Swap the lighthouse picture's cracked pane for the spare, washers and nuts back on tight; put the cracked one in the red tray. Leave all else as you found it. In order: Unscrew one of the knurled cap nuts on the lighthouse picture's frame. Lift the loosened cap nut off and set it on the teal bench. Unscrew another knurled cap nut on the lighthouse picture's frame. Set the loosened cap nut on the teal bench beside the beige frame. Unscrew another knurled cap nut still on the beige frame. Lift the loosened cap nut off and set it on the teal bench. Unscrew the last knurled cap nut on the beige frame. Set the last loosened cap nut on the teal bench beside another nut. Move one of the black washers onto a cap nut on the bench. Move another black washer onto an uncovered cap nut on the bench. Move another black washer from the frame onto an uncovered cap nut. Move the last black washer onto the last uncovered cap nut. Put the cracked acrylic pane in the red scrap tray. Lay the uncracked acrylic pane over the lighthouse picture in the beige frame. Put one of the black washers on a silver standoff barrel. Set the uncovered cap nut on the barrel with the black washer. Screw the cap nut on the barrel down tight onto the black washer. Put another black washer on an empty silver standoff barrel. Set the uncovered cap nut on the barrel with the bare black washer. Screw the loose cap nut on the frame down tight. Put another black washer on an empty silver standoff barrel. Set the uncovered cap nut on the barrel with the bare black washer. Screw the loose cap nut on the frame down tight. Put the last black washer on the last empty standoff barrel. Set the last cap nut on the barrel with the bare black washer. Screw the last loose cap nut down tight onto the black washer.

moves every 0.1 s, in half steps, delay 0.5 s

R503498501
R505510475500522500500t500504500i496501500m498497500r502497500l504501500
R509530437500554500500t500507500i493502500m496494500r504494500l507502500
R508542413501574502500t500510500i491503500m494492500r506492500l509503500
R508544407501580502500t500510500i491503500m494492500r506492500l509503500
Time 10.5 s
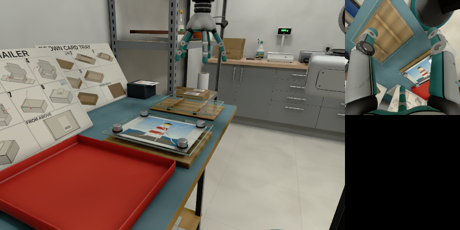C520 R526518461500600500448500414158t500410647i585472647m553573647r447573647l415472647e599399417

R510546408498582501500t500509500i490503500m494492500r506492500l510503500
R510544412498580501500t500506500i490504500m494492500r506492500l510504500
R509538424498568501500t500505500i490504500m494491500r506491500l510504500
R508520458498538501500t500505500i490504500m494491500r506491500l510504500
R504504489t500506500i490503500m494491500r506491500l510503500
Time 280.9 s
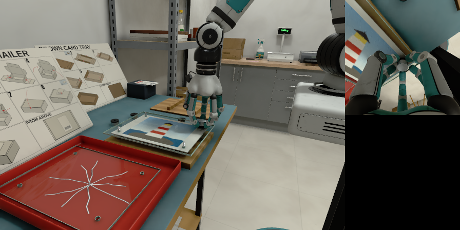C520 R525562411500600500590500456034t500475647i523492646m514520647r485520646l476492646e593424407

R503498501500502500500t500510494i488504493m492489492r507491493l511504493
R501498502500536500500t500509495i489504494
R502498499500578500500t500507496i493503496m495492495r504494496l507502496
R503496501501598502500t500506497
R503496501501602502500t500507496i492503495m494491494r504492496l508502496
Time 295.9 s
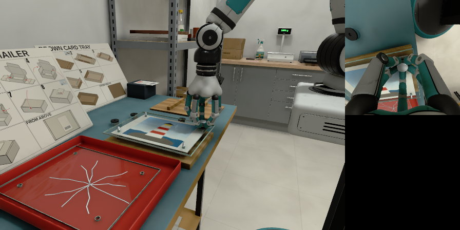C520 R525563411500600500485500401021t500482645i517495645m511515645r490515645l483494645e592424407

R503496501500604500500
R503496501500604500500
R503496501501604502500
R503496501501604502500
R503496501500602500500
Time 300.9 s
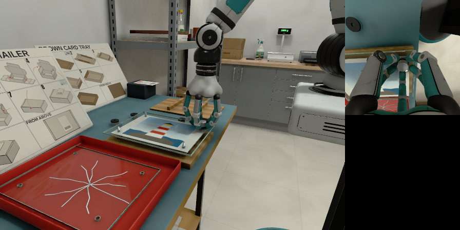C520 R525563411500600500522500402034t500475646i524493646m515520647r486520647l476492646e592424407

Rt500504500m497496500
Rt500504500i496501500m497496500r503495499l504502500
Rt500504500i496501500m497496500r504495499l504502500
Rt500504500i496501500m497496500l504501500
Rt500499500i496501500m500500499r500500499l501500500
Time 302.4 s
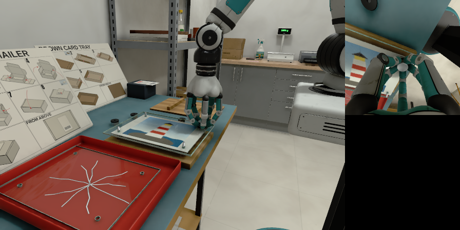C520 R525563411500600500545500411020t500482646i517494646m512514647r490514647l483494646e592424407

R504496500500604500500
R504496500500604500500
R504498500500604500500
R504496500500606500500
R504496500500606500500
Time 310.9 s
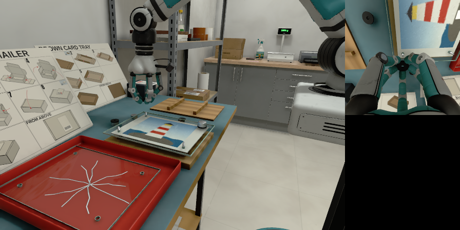C520 R478552434499600501401499484024t500480646i519494645m513516646r489516646l482494646e565440416

R505546502
R503530501
R503516501
R503506501
R503504501
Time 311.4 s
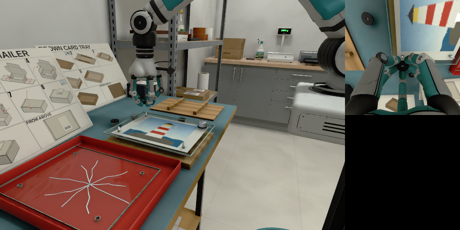C520 R478556434500600500401500484024t500480646i519494645m513516646r489516646l482494646e564440416

R503504501
R503502501m494489494l509504496
hold
hold
R503500501t500506498i492503497m495492496r504493497l507503497
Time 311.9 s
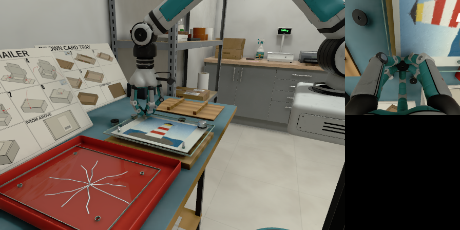C520 R478562434500600500401500484024t500480646i519494645m513516646r489516646l482494646e561443417

Rt500502499i497501499m498497499r501498499l502501499
R503500501500502500500t500499500i500500499m501500500r500501500l499500500
Ri500500499
Ri501500499m501501499r500500499
Rt500499500i501500500r499500500l499500500
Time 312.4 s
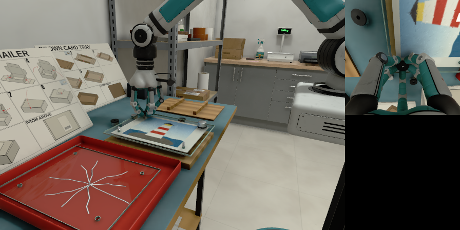C520 R478563434500600500401500484024t500480646i519494645m513516646r489516646l482494646e561443417

Rt500497500i503499500m502502500r498502500l497499500
R503494501500498500500t500494500i505498501m503504501r496505500l493498500
R503488501500494500500t500495500r495506500
R503478501498484501500r497504500
R502466499498464501500
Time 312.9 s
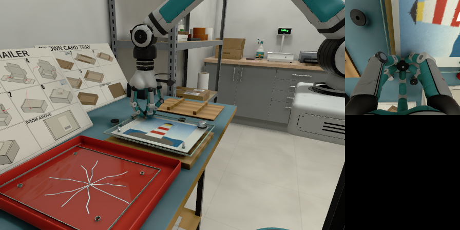C520 R478563434500600500401500485028t500478646i521493645m514518646r488517646l480493646e561444417

R496460511500446500500i501500500m500501500
R476466538500436500500
R457480567500434500500
R444494587500434500500
R447508583500432500500
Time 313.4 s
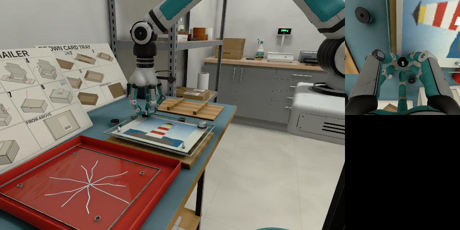C520 R478560434500600500403500475039t500472646i526492646m517522647r484523646l474491646e562443417

R467530556501432502500
R485538525501442502500
R497524508501468502500
R501506502501490502500
R504498500
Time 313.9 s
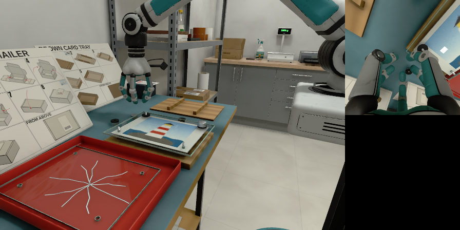C520 R468555449501600500434500425040t500472646i526492646m516522647r483523646l473491646e558448422

hold
R502504499
R500524500
R501542502t500502500i498500500m499498500r501499500l502500500
R503548501t500501500m498498499
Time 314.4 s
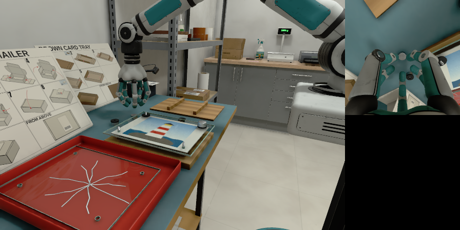C520 R464561455500600500464500407040t500472646i526492646m516522647r483523646l473491646e552456427

R503540501t500504499i494502498m495494497r504495498l506502498
R503530501t500501500i499501500m499499500r500499500l501501500
R503518501t500503501i498501501m499499501r502497501l503501501
R503508501t500503501i498501501m499499501l502501501
Rt500504500i496501500m498497500r502497500l504501500
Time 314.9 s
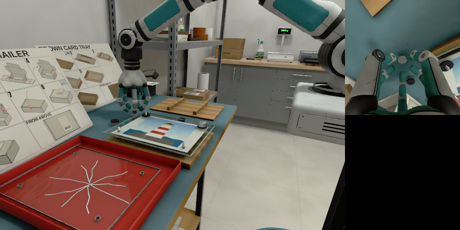C520 R464568455500600500463500407039t500473646i526492646m516522647r484522646l474491646e551458427

R503498501500502500500t500505500i495502500m497496500r503496500l505502500
Rt500501500i499500500m500499500r501499500l501500500
Rt500504499i495502498m497496498r504495498l505502498
Rt500507496i490503495m495492495r506492495l509503495
Rt500509496i488504494m493490494r507490494l512504494
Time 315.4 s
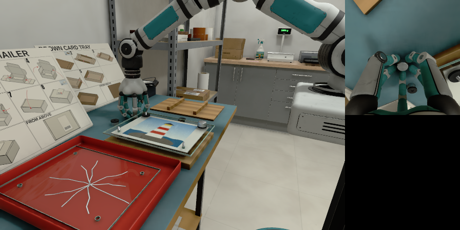C520 R464574455500600500463500407031t500477647i522493647m513519646r486519647l478493647e549461428

Rt500507496
R503496501500498500500t500506497m494492495l510503495
R503488501500494500500
R503476501501486502500
R502466499501468502500t500504498i492502496m496494497r505495497l507502497
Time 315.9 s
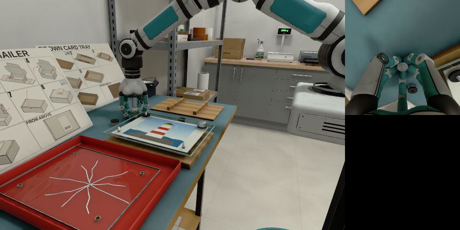C520 R464574455500600500463500407022t500482646i518494646m511515645r489515646l482494645e549461428

R502456499500452500500t500503498i493502496m496495497l506501497
R503438501500448500500t500504498
R505428497500448500500t500505498i492503496m495494496r505494496l508502496
R510426489500446500500t500506497i491503495m494493495r506493495l509503495
R520436473499444498500i490504495m494492495r507492495
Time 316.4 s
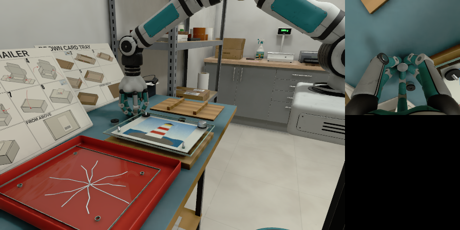C520 R464571455500600500471500404021t500482646i517494646m511515645r489515645l483495645e549460428

R539458448499444498500t500506497
R554482428500444500500
R561492418500448500500
R554496428500456500500
R530498461497476499500
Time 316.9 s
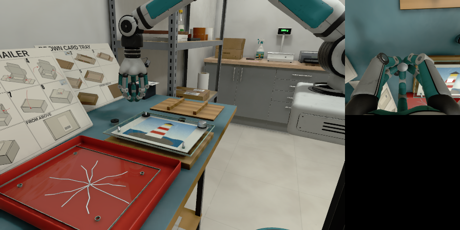C520 R465554453500600500521501402021t500482646i518494645m511515645r489515645l483494645e554453425

R508500489
R501500502
R503498501500500500500
hold
R503504501
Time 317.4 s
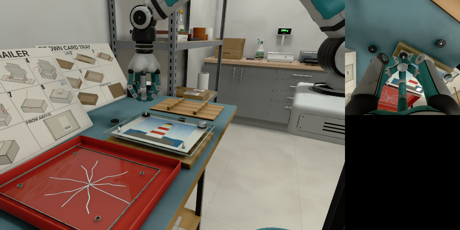C520 R478550434500600501563501422021t500482645i518494645m511515645r489515645l483495645e566439416

R501526502
R501544502
R503540501
R504526500501494502500
R504514500501478502500
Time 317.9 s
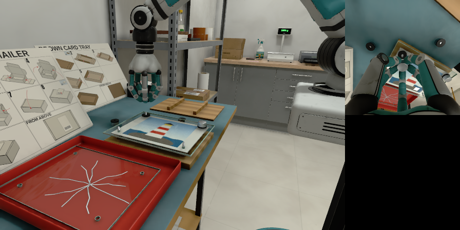C520 R478551434500600500563500423021t500482645i518494645m511515645r489515645l483495645e566439416

R502506499500462500500
R500504500500454500500
R503504501500460500500
R503500501500478500500
R503498501
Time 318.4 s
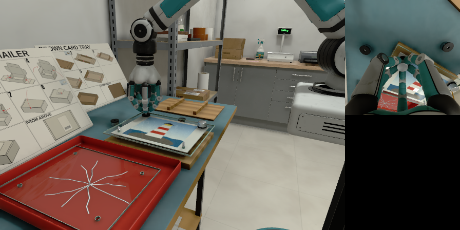C520 R478560434500600500566500425021t500482645i518494645m511515645r489515645l483495645e563442417

hold
hold
R503500501t500507496i488504493m493491494r508492494l511502494
R503502501t500508496i487504493m492490494r509491494l512503494
R503502501
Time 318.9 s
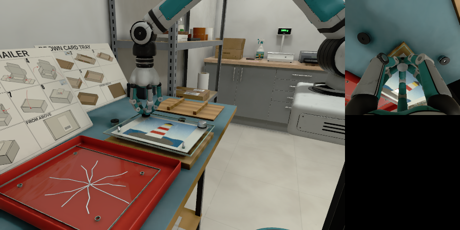C520 R478561434500600500586500449021t500482645i518494645m511515645r489515645l483495645e562443417

R503500501500506500500m492490493
R503498501501542502500r509491493
R503498501501582502500i487505493
R503498501498600501500
R503498501498604501500
R503498501500604500500
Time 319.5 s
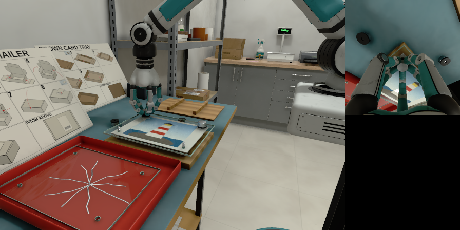C520 R478562434500600500585500448020t500482645i517494645m510515645r489515645l483495645e561443417

R503498501500604500500
R504498500500604500500
R504498500500604500500
R504498500500604500500
R504498500500604500500
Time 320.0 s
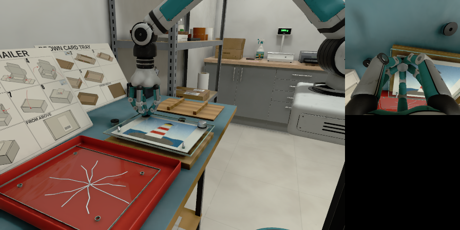C520 R478562434500600500522500402020t500482645i517494645m511514645r490515645l483495645e562443417

R504498500500602500500i488506493l513501493
R503498501500602500500
R503498501500604500500
R504498500500604500500
R504498498500604500500r508490494
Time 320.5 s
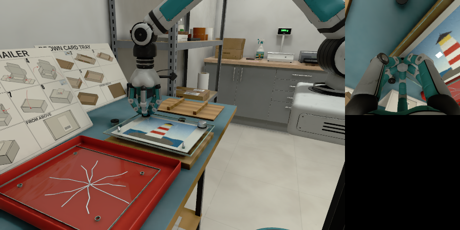C520 R478562434500600500431500428020t500482645i517494645m511514645r489515645l483495645e562443417

R502498499500604500500
R503498501500604500500
R504498500500604500500
R503498501500604500500
R502498499500604500500
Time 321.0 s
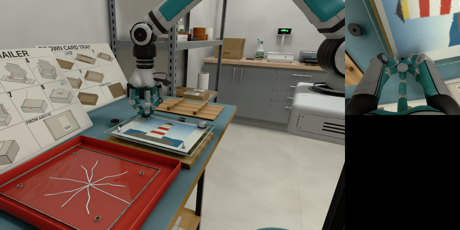C520 R478562434500600500401500517020t500483645i517495645m511515645r489515645l483495645e561443417

R502498499501604502500
R503498501501602502500
R503498501500602500500i487504493l512503494
R503498501500604500500
R503498501500604500500
